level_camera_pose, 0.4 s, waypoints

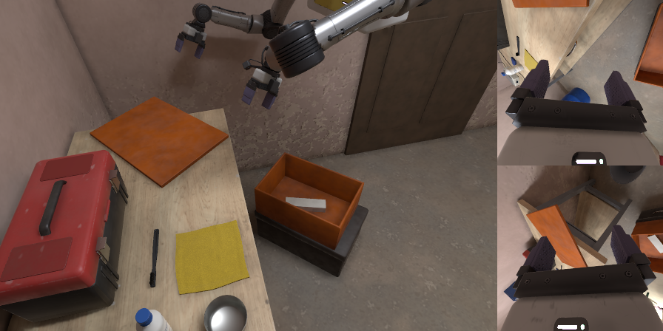R -311 598 1337, -47 82 -33, 65 57 50, 94. L -9 600 908, -45 82 -36, 65 57 49, 92. Base. Camera 1629, -5 71 71, 100 6 0
R422650584453582467565557550094 L498650477455582464565557549092 B500500500

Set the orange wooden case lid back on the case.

R422649584 B541487529
